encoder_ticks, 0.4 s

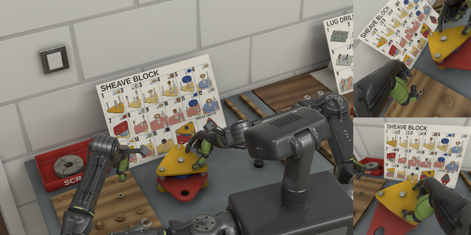R joints 100 16 -89 113 -125 67 -64, 433 131 95, 1 56 -83, 100 3 3, 43, tips 20 9 123, 15 90 124, 7 44 74, -10 40 66, -22 39 60. L joints 85 84 -63 115 93 -74 12, 422 350 104, 0 -1 -100, -94 35 0, 14, tips 17 -27 106, 17 -67 108, 7 -43 74, -10 -40 66, -22 -39 59. Torso joints 310. Base. Camera -752 471 1178, 78 -19 -60, -28 -96 -5
3182,2232,1040,3334,620,2810,1323,43,20,9,123,15,90,124,7,44,74,-10,40,66,-22,39,60,3020,3006,1332,3358,3102,1206,2182,14,17,-27,106,17,-67,108,7,-43,74,-10,-40,66,-22,-39,59,310,0,0,2048

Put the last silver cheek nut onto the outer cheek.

3169,2225,1027,3326,627,2809,1321,28,16,14,123,12,81,124,7,44,74,-10,40,66,-21,39,60,2980,3043,1308,3411,2959,1223,2394,14,17,-26,106,17,-68,107,7,-44,73,-10,-40,66,-21,-39,60,310,0,0,2048
